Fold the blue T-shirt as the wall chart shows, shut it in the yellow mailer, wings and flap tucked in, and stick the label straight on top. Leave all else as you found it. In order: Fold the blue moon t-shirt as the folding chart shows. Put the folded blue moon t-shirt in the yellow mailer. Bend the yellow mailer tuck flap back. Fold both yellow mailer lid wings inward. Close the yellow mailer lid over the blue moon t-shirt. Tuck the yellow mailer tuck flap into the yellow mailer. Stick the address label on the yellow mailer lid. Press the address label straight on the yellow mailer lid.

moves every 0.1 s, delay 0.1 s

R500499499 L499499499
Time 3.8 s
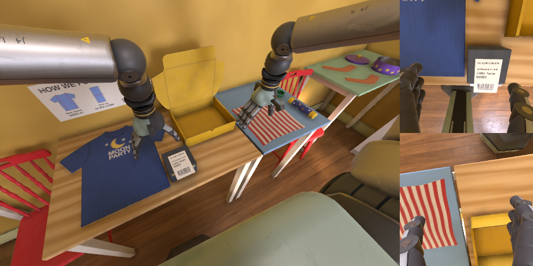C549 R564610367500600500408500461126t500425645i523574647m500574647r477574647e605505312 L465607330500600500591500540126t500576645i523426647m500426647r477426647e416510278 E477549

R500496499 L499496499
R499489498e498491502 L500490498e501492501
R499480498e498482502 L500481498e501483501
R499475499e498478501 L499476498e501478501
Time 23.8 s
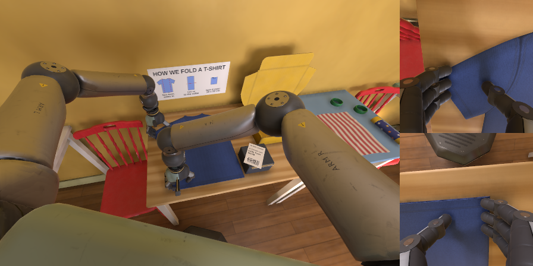C552 R482666310500600500402500480045t500468645i523530646m500530646r477530646e547558307 L446666381500600500598500520046t500533645i523469647m500469647r477469647e417552326 E511552

Rt500501500i500499500m500499500r500499500 Lt500498500i500502500m500502500r500502500
Rt500504500i500496500m500496500r500496500 Lt500495500i500505500m500505500r500505500
Ri500495500
Rt500505500m500496500r500496500 Lt500495500i500505500m500505500r500505500
Ri500496500m500496500r500496500 Lt500495500i500505500m500505500r500505500
Rt500504500i500496500m500496500r500496500 Lt500495500i500505500m500505500r500505500
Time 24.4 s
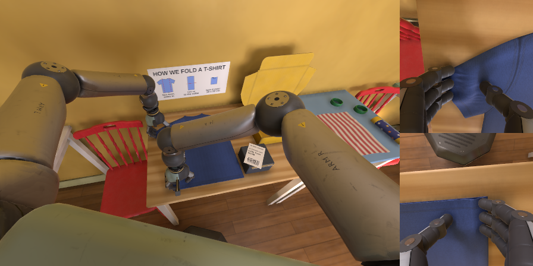C552 R482666310500600500402500480039t500470645i523527646m500527646r477527646e547558307 L446666381500600500598500520038t500529645i523474647m500473647r477473647e417552326 E511552

Rt500504500i500496500m500496500r500496500 Lt500495500i500505500m500505500r500505500
Rt500504500i500496500m500496500r500496500 Lt500495500i500505500m500505500r500505500
Rt500504500i500496500m500496500r500496500 Lt500495500i500505500m500505500r500505500
Rt500504500i500496500m500496500r500496500 Lt500495500i500505500m500505500r500505500
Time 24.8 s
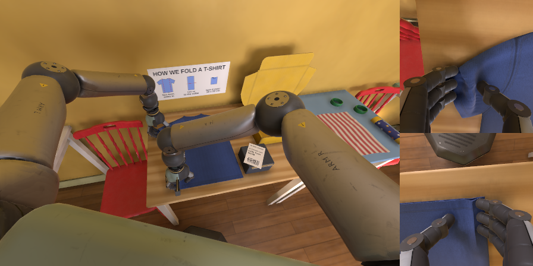C552 R482666310500600500402500480032t500473645i523523646m500523646r477523646e547558307 L446666381500600500598500520028t500524645i523479647m500479647r477478646e417552326 E511552

R501501499t500504500i500496500m500496500r500496500 Lt500495500i500505500m500505500r500504500
Rt500504500i500496500m500496500r500496500 Lt500495500i500505500m500505500r500504500
Rt500504500i500496500m500496500r500496500 Lt500495500i500505500m500505500r500504500
Rt500504501i500496501m500496501r500496501 Lt500494500i500506500m500505500r500504500
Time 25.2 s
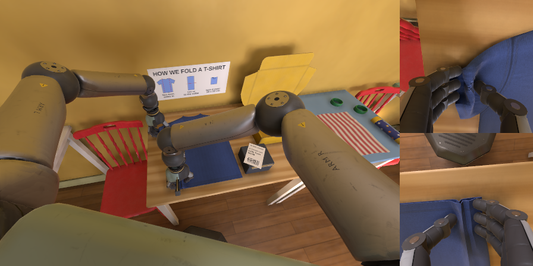C552 R482666310500600500402500480024t500477645i523518646m500519646r477519646e547558307 L446666381500600500598500520018t500520645i523485647m500484647r477483646e417552326 E511552

Rt500504501i500496501m500496501r500496501 Lt500494500i500506500m500505500r500504500
Rt500504500i500496500m500496500r500496500 Lt500494500i500506500m500505500r500504501
Rt500505500i500495500m500494500r500495500 Lt500494500i500506500m500505500r500504501
Rt500506500i500495500m500494500r500494500 Lt500494500i500506500m500505500r500505500
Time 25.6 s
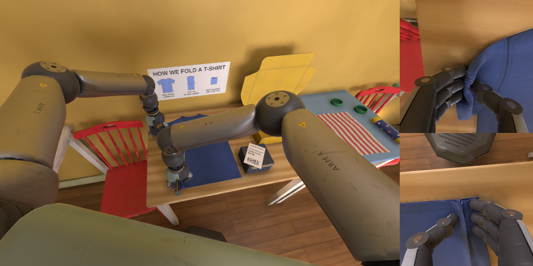C552 R482665310500600500402500480016t500481645i523514647m500514647r477515647e547557308 L446666381500600500598500520007t500514645i523491647m500489647r477487646e416552326 E511552

Ri500495500m500495500 Lt500494500i500506500m500505500r500506500
Rt500506500i500495500m500494500r500494500 Lt500493499i500506499m500506499r500506499
Rt500506500i500495500m500494500r500494500 Lt500498499m500507499r500505500
Rt500506500i500495500m500494500r500494500 Lm500503499r500505500
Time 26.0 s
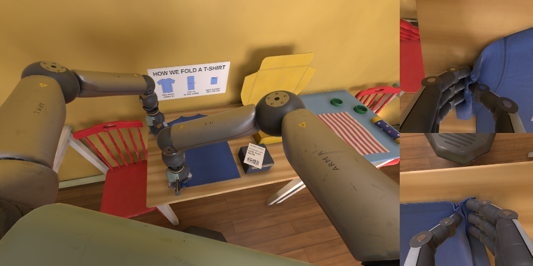C552 R482665311500600500402500480006t500485645i523509647m500509647r477509647e547557308 L446665381500600500598500520002t500511646i523497647m500491648r477493647e416552326 E511552

Rt500506500i500495500m500493500r500494500 Lr500505500
Rt500501499i500494500m500495499r500494499 Lt500491497i500502499m500506498r500502499
Rt500509496i500497498m500494497r500495498 Lt500480490i500508496m500512495r500507496
Rt500521490i500491496m500487494r500490495 Lt500470483i500513493m500518492r500512493
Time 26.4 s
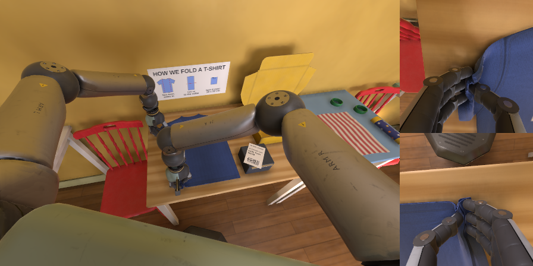C552 R482665311500600500402500480002t500486646i523503647m500506648r477504647e547557308 L446665381500600500598500520001t500511646i523500646m500492648r477498646e416552326 E511552

Rt500531482i500487492m500482491r500485492 Lt500468479i500514492m500520490r500513492
Rt500533480i500486493m500480490r500485492 Lt500469480i500509495r500509495
Ri500491495
hold
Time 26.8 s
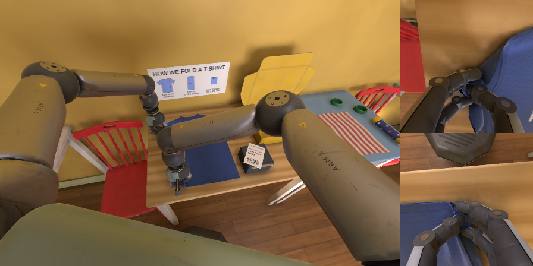C552 R482665311500600500402500480001t500489645i523493641m500508648r477496644e547557308 L446665381500600500598500520000t500507644i523513639m500489648r477507641e416552326 E511552

Lm500524490
Lt500473482
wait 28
L500498499
R500500498 L500494499
